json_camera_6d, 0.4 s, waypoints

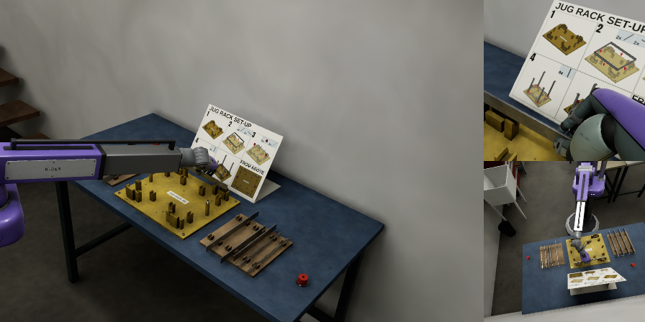R -176 47 1945, -35 61 71, 56 -48 68, 0, tips 15 43 121, 21 57 122, 4 55 123, -12 54 119, -28 66 107. Base. Camera 1105, 9 -86 -50
{"arm": {"position": [-0.176, 0.047, 1.945], "rotation": [-0.752, -0.637, 0.170, 0.557, -0.476, 0.680], "gripper": 0.000, "thumb": [0.015, 0.043, 0.121], "index": [0.021, 0.057, 0.122], "middle": [0.004, 0.055, 0.123], "ring": [-0.012, 0.054, 0.119], "little": [-0.028, 0.066, 0.107]}, "base": [0.000, 0.000, 0.000]}

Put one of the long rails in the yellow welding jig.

{"arm": {"position": [-0.176, 0.054, 1.950], "rotation": [-0.752, -0.637, 0.170, 0.557, -0.476, 0.681], "gripper": 0.000, "thumb": [0.015, 0.058, 0.114], "index": [0.020, 0.047, 0.119], "middle": [0.005, 0.049, 0.120], "ring": [-0.012, 0.053, 0.118], "little": [-0.028, 0.066, 0.107]}, "base": [0.000, 0.000, 0.000]}
